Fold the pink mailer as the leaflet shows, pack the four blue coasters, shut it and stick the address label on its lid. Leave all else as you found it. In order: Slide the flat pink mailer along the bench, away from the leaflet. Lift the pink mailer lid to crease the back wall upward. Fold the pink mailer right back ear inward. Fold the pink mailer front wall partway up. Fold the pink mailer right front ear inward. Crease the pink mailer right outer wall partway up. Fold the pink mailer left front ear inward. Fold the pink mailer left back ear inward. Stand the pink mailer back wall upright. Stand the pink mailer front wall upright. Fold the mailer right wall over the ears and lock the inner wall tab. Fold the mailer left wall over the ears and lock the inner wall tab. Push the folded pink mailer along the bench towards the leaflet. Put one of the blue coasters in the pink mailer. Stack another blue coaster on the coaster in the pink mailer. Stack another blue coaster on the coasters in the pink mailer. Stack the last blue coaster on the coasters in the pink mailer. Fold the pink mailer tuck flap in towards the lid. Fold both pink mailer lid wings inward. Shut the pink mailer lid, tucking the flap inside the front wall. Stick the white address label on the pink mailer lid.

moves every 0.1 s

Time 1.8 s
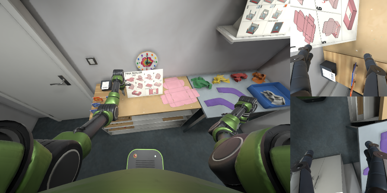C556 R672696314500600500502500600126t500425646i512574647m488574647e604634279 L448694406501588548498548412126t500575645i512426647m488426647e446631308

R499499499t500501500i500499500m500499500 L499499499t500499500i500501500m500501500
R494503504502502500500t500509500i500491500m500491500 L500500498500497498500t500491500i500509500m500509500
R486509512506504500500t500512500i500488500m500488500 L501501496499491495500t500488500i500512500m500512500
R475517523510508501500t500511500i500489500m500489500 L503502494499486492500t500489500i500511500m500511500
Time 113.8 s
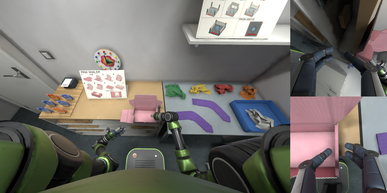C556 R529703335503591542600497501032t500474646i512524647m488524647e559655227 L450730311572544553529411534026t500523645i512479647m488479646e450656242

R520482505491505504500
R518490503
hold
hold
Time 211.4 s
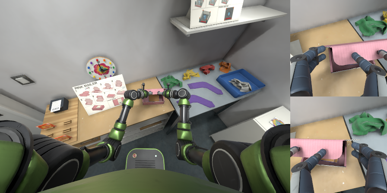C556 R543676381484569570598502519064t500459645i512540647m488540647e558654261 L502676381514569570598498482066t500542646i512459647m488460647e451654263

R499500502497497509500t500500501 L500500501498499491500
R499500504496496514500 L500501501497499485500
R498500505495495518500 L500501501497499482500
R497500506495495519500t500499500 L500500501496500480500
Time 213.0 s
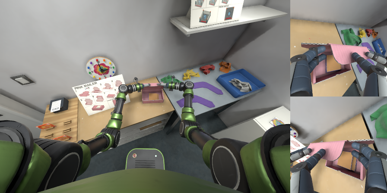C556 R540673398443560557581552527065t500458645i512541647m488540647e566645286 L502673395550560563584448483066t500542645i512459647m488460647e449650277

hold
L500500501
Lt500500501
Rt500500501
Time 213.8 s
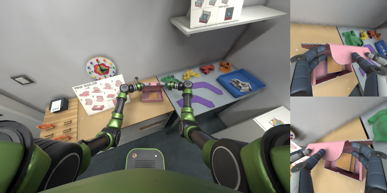C556 R539673400446559560583550526066t500457646i512541647m488540647e566645287 L502673398547559566585450484066t500542646i512460647m488460647e450650278

R498500509499502502500 L497500509i500499500
R498500510499502500500 L497499510499498499500
R498500510499502498500 L498500510499498501500
R498500507500502497500t500502500 L498499508500498502500i500498500
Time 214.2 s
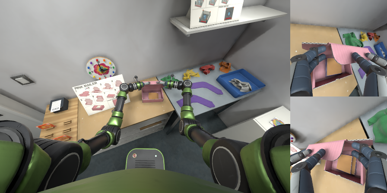C556 R539673403446559560583551523066t500457646i512541647m488540647e566643289 L502673401547559566585449486066t500543646i512460647m488460647e450649281

L499499504500499502500t500498500
R499500501 Li500497500
Lt500498499
hold
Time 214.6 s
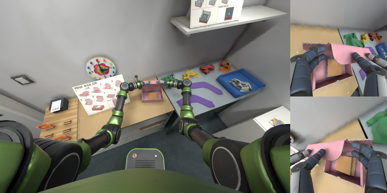C556 R539673404448560561584550522066t500458645i512541647m488540647e565643290 L501673402545560566586450487065t500542645i512459646m488460647e450648282

hold
R498501502502501495500 L500501502501500505500
R497503504503502491500 L500503505502499509500
R498505505504501486500 L499504505503500514500
R499506503504499483500 L498505503502501517500
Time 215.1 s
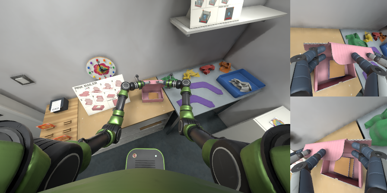C556 R539674406453562563587543523065t500458645i512541647m488540647e564644289 L501674403540562567589457487065t500541645i512459646m488460647e451648283

R501506501503499481500 L498506500501501519500t500499501
R501505499503500480500 L497505499501500520500
R502504499504501480500 L497503499502499520500
R502502498505501480500 L497502499503499520500
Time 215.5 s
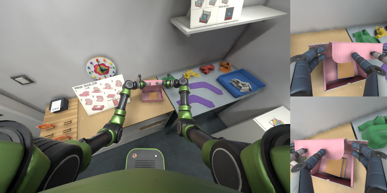C556 R540676406467568565594523524065t500458646i512540647m488540647e562644288 L500676403526569568597478486066t500542646i512459646m488460647e453648283

R501501498505501482500 L498500499503499518500
R501500498505501484500 L499500499503499515500
L499499499502499510500
R500500499502501494500t500502500
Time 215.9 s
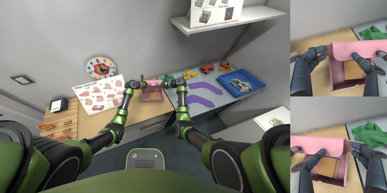C556 R540676405480569569597504524066t500458646i512541647m488540647e560646285 L500676403512569571599496486066t500542646i512458647m488460647e455648283

Li500501500
R500500500
hold
Lt500499499i500501500
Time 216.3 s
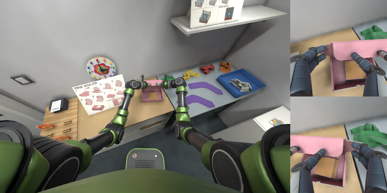C556 R540676405482569570597502524066t500458646i512541647m488540647e560646285 L500676403511570571599498487065t500541646i512458647m488460647e455648283

R500499500502499498500 L500499500501501503500
R501498500504497494500 L499498500504503507500
R501496500507496490500 L499496500506505511500t500501500
R502495500510494486500 L498495499509506515500
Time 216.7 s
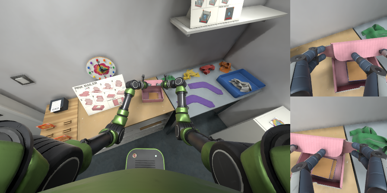C556 R541676406484567572596494527066t500458646i512541647m488540647e560646284 L499675404508567574598506483065t500542645i512459647m488460647e455648282

R502495501511491486500 L497494500509509514500
R504496503509486489500 L496495502508514511500
R506497506507482492500 L494497505506518508500
R507498507505480495500 L493498506504521506500
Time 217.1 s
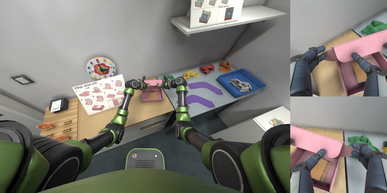C556 R542674407480562576589479540065t500458646i512541647m488540647e560646285 L498674405512561578593521469066t500542645i512459647m488460647e455648283

R507498508504479496500 L492498507503522505500
R506499508503478497500t500502500 L493498507502522504500
R506499508502478498500 L492499506501522501500
R507500508499478500500 L492500506500522499500
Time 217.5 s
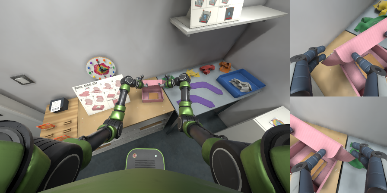C556 R544674409465560572578475558065t500458646i512541647m488540647e564641293 L496674407527560575583525450066t500542645i512459647m488460647e453645289

R508501507497480503500 L491501505498520496500
R508502506495483506500 L492502505496517493500
R506503504494488510500 L493503504494512489500
R505505502491495514500 L495504502493505485500
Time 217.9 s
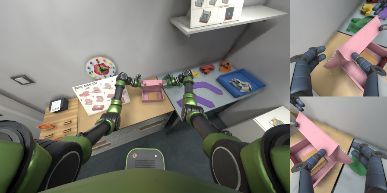C557 R546675411448560560565482574065t500458646i512541647m488540647e569631305 L494675408546560566572518433066t500542645i512459647m488460647e449640297

R504506500490500516500 L495505500492500483500
R503506499490503515500 L496506498492497483500
R502504498493503511500 L497504498493497487500
R501502498496502506500
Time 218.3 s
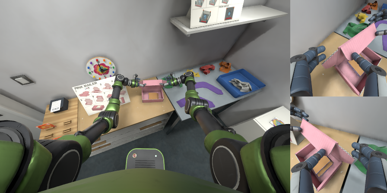C557 R547677411437556554567503574065t500458646i512541647m488540647e573623312 L493677408557556560574497433066t500542645i512459647m488460647e447638300

hold
L500500499500500499500
hold
R499499499500501500500
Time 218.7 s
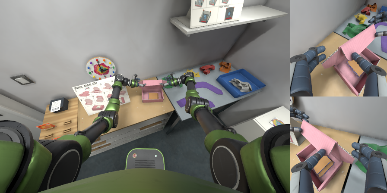C556 R547677411437556554567505574065t500458646i512541647m488540647e574622313 L493677408557556560575495433066t500542645i512459647m488460647e446638300

hold
hold
R499499498498504499500 L501499497498495501500
R498500496496509497500 L502499496496490502500
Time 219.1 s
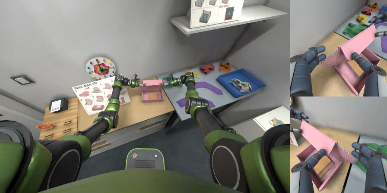C557 R547677411438557555569506572065t500458645i512541647m488540647e573622312 L493677408556557561576495435066t500542645i512459647m488460647e446638299

R496500494494515496500 L503499494494485503500
R495499492493518495500t500502500 L503499493493482504500
R494498492492520495500 L504499492491481504500
R494498492491520495500 L504499492490480503500
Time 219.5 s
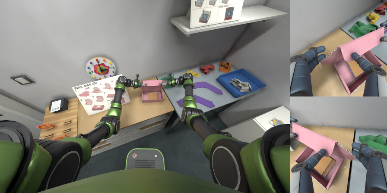C556 R546677409453565560582507557065t500459645i512541647m488541647e569634302 L494677406540564565588494452066t500542645i512459647m488459647e449643293

R494499493490520496500t500501500 L505498493489481503500
R494499493489519496500 L505498493488481502500
R494499493488519496500 L506498493487481502500
R493498493487518497500t500499500 L506499493486481501500
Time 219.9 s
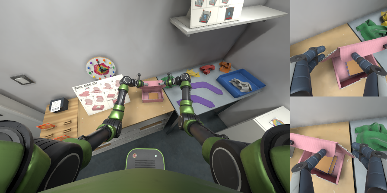C556 R545677407469575559593509537065t500460645i512541647m488542647e565639295 L495677404524574562596491473067t500542645i512459647m488457647e452645289

R491499493487518497500 L508498493486482501500
R489499493486518498500m500497499 L510498494486483501500t500500501m500503500
R484498493485517498500 L516498495485484501500
R479499493485515499500 L521499496485485500500m500505500
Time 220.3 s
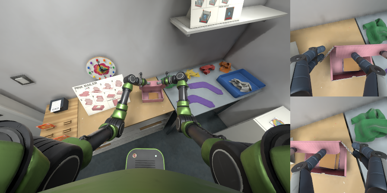C556 R541677405482584551598512516066t500459645i512541647m488544647e561641293 L499677402513584552599489494067t500541646i512459647m488455647e455644290

R478500495487510502500t500498501m500495500 L522500498487490496500m500506499
R481501497490505505500m500494500 L519502499490495493500t500501500m500507499
R488501498494501505500m500493500 L512502500m500508499
Rt500499500m500493500 L506501500497500496500t500501500
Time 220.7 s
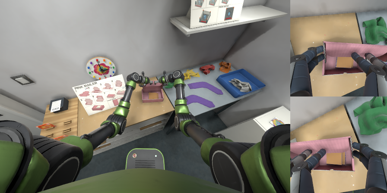C556 R536677404481589542598517508066t500458646i512541647m488542646e559640295 L504677402515589544599483502067t500541646i512456646m488459646e458641294

Rm500493500 L502501500499500498500i500503500m500506500
R498501500499500501500i500499500
Lt500501500i500505500
hold
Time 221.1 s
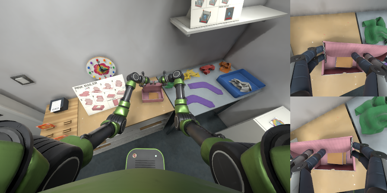C556 R536678404480589541598518508065t500458646i512542647m488540647e559639296 L505677402515589543598482502067t500542646i512456646m488459646e458641294

Li500506500
R500500499500498502500
R502499498499495506500i500498500m500497500 Lt500501499i500506500
R503498497498491510500 Li500507500
R504496496497488513500
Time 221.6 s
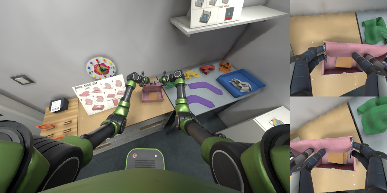C556 R536677403474588539597523512066t500458646i512542647m488539647e561638297 L505677402516589543598482502067t500543645i512457647m488459646e458641294

R505495497496488515500m500498500 Li500507500
R505495498494492517500 Li500507500
R504494500493497518500i500497500 Li500508500
R503494502491503518500m500499500 Lt500499501
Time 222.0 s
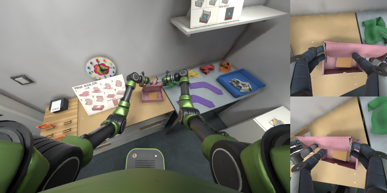C556 R537676403455584531589541520066t500458646i512542647m488540647e565633303 L505677402516589543598482502067t500543645i512458647m488460646e458641294

R502494503490507516500
R503495504489511514500i500496500 Li500508500
R503496505489514511500m500498499 Lm500504501
R503497506489516509500 Lt500498501
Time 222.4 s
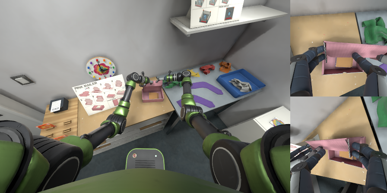C556 R538674404444579526582557505066t500458646i512541647m488542647e568631305 L505677402516589543598482502067t500543646i512458647m488460647e458641294

R502498506489518507500 Lt500498500
R502498507489519505500m500496500 Lt500497500i500508499
R502498507488520504500
R502499507488520502500i500501500 Lt500497500m500503499
